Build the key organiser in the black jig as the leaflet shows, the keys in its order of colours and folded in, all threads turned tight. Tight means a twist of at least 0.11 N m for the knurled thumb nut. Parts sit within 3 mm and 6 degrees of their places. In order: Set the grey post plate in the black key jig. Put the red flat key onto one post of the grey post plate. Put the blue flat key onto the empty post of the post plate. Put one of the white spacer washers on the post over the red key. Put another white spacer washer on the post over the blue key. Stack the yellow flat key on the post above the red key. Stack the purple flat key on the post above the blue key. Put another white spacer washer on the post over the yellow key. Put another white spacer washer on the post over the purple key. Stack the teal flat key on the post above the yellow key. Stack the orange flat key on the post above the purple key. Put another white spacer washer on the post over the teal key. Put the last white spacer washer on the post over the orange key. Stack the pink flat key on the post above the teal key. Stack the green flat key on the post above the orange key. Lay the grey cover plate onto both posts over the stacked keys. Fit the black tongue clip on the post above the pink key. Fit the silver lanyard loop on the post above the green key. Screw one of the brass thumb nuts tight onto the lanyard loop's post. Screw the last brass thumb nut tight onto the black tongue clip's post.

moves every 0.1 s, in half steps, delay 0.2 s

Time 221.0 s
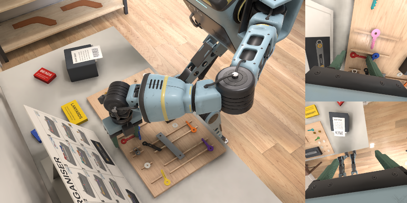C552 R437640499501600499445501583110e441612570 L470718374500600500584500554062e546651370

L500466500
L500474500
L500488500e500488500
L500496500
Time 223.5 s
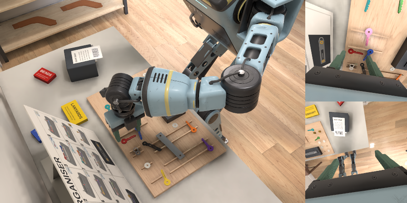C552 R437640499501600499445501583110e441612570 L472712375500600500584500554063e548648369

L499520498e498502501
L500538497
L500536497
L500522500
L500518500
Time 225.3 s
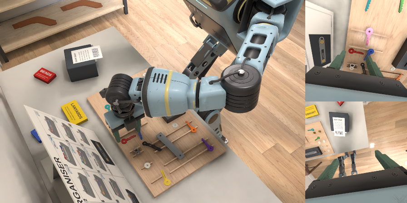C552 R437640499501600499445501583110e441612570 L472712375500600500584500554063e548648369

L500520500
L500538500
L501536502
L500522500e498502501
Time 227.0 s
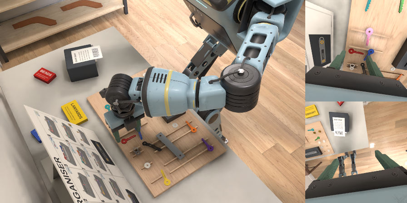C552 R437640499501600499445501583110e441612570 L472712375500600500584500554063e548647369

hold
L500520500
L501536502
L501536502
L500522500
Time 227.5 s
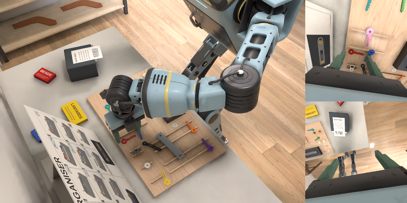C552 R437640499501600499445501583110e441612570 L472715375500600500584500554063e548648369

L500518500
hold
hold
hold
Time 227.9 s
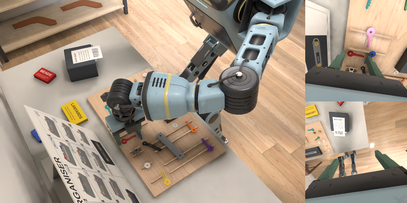C552 R437640499501600499445501583110e441612570 L472717375500600501584500554063e548650369

hold
L500498500
L500482500
L499472498
L500474500e504480499
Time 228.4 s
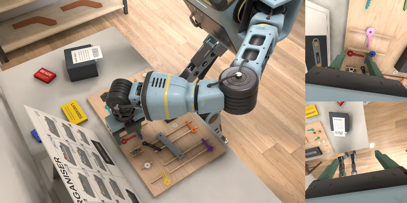C552 R437640499501600500445501583110e441612570 L472716375501600501584499553063e547650369

L500486500
hold
hold
hold
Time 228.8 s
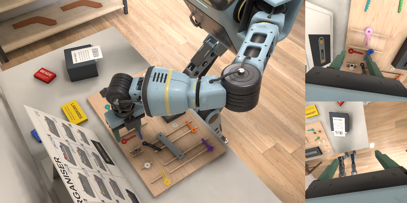C552 R437640499501600499445501583110e441612570 L472712375500600500584500554063e548647369

hold
L500500500500478500500
L500500500500452500500
L500500500500428500500
L500498500500410500500e500496500
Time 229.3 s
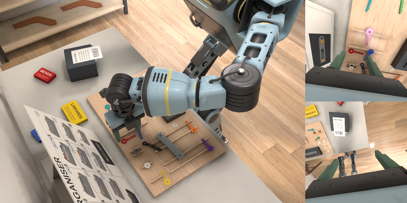C552 R437640499501600500445501583110e441612570 L472712375500600500581500559063e548647369

L500498500500402500500
L500498500500398500500
L500500500500398500500e503494500
L500500500500398500500
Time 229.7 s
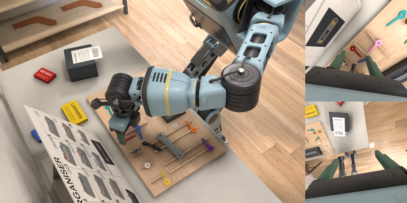C552 R437640499501600500445501583110e441612570 L472712375500600500531500595063e548647369

L500498500500398500500
L500500500500396500500e503494500
L500498500501398502500
L500498500501398502500
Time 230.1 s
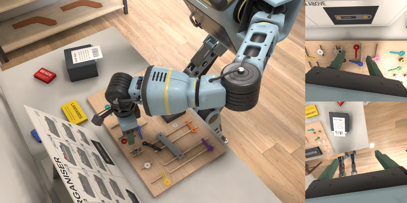C552 R437640499501600499445501583110e441612570 L472711375500600499455500590063e548646369

L500500500500398500500e500498500
L500500500500396500500
L500498500500400500500e498490501
L500496500500406500500
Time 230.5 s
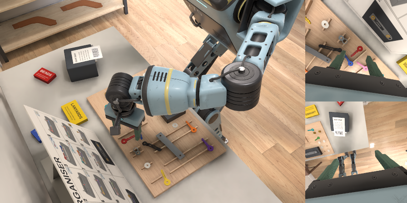C552 R437640499501600500445501583110e441612570 L472711375500600500406500534063e548645369

L500498500500420500500
L500502500500436500500
L500504500500458500500
L500508500500478500500
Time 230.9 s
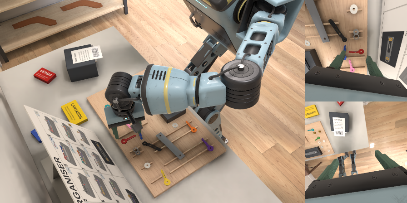C552 R437640499501600499445501583110e441612570 L472711375500600500406500466063e548644369

L500506500501490502500
hold
L500500500500500500500
hold
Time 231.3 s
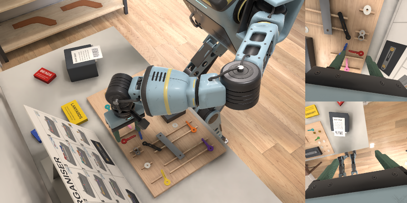C552 R437640499501600500445501583110e441612570 L472712375500600500416500446063e548645369

hold
L498520501
L498538504500502500500e492508503
L500536503e494510502
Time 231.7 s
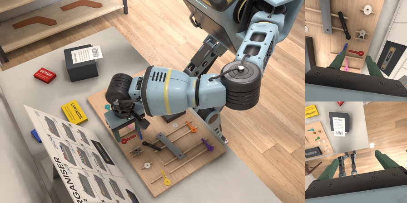C552 R437640499501600500445501583110e441612570 L472712375500600500416500446063e548645369

L500520500
L500518500
L500518500
hold
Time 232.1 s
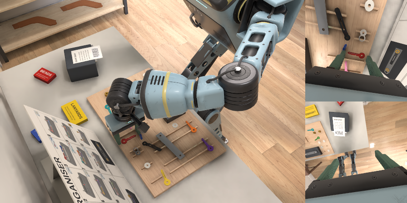C552 R437640499501600499445501583110e441613570 L472717376500600500415500447063e547647369

hold
hold
L500498500
L500482500
L500474500
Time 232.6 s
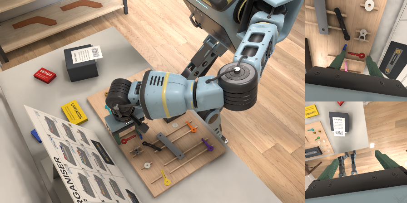C552 R437640499501600499445501583110e441613570 L472717376501600501415501447063e546647369

L500474500
hold
L500496500
hold
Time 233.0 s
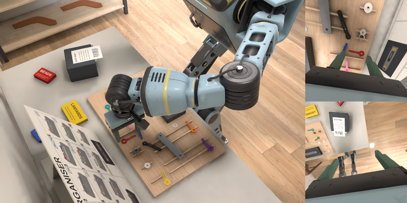C552 R437640499501600500445501583110e441613570 L472713376500600500415500447063e547645369

hold
hold
L499520498
L499538498
L500536500
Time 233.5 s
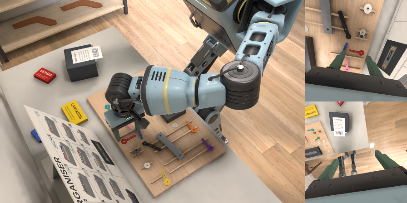C552 R437640499501600500445501583110e441612570 L472712376500600500415500447063e548645369

L500522500
hold
hold
L500518500
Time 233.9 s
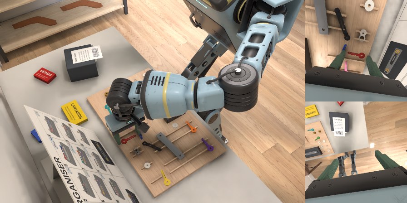C552 R437640499501600499445501583110e441612570 L472717376500600500415500447063e547648369

hold
hold
L500500500e504488499
L500482500e504480499
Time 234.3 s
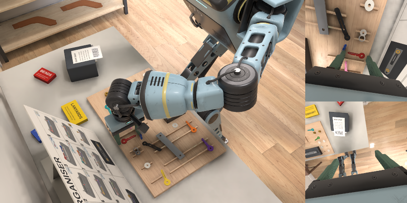C552 R437640499501600499445501583110e441613570 L472717376501600501415501447063e547648369

L500472500e506484498
L500474500
L500486500
hold
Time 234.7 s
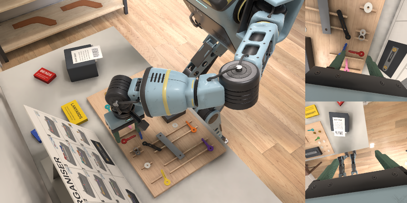C552 R437640499501600500445501583110e441612570 L472713376500600500415500447063e547645369

hold
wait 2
L500520500
L499538498
L499538498
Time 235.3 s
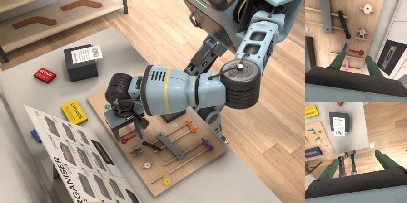C552 R437640499501600499445501583110e441612570 L472712376500600500415500447063e548644369

L500522500
hold
L500518500
hold
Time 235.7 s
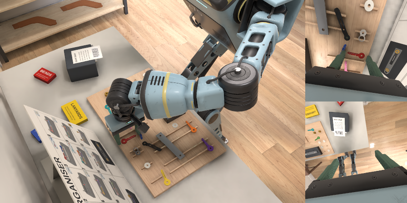C552 R437640499501600499445501583110e441612570 L472717375500600500415500447063e547647369

L500518500498498501500
hold
hold
L500498500
L500482500
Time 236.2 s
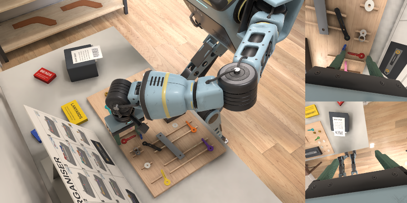C552 R437640499501600499445501583110e441612570 L472717375501600501415501447063e546647369

L499472498
L500474500
L501486502
hold
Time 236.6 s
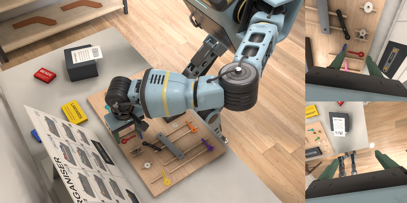C552 R436640499501600500445501583110e441612570 L472714375500600500416500446063e547646369

hold
hold
hold
L499500498500522500500e498494501
L499500498500548500500
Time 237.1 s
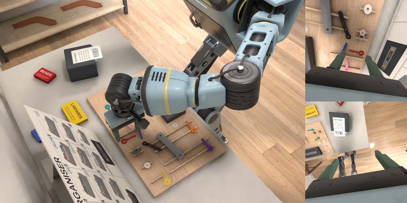C552 R437640499501600499445501583110e441612570 L472712376500600500416500446063e548645369

L500498500500574500500
L503500500500592500500
L501500502500600500500e500500500
L501500502500602500500
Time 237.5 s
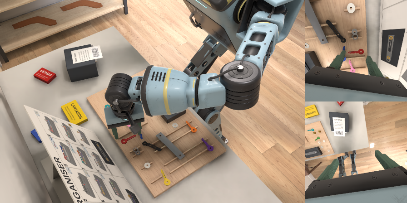C552 R437640499501600500445501583110e441612570 L472712375500600500401500485063e548645369

L500498500500604500500
L502500499499602498500e500502500
L502500499500604500500
L501500502500604500500
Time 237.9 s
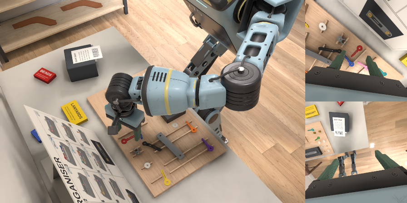C552 R437640499501600500445501583110e441612570 L472712376500600500418500558063e548646369

L502498499500604500500e500496500
L502498499500604500500
L500498500500602500500
L503502500500604500500
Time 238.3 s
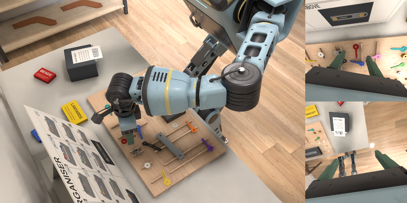C552 R437640499501600499445501583110e441612570 L472711375500600500483500598063e548646369

L502500499500602500500e502502499
L500498500500604500500
L501498502500604500500e500496500
L501500502500602500500
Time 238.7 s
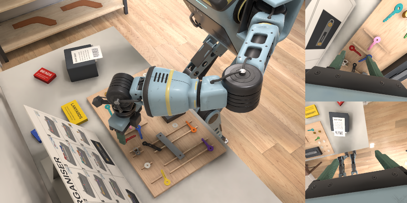C552 R437640499501600500445501583110e441612570 L473711375500600500556500583063e549647368

L500498500500602500500
L502500499500604500500e500500500
L502500499500602500500
L500498500498602501500
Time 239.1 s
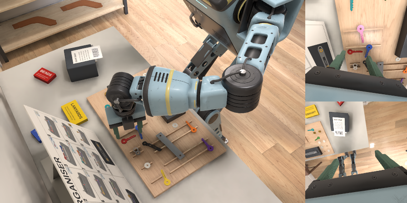C552 R437640499501600499445501583110e441612570 L473711376500600500598500519063e549647368

L501500502500600500500
L503500500500596500500e502498499
L502500499500580500500
L500500500500564500460
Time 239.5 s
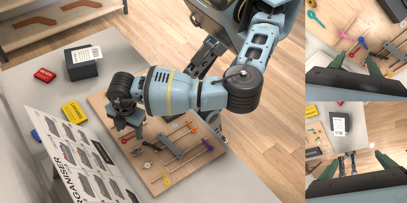C552 R437640499501600500445501583110e441612570 L473711376500600500585500447063e549648368

L500504500500542500460
L500508500500524500460
L500506500500510500500
hold
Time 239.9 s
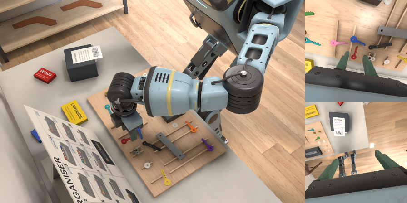C552 R437640499501600499445501583110e441612570 L473711375500600500556500417034e549648368

hold
L500500500500500500500
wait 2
L502518503
L506536505
L505536504
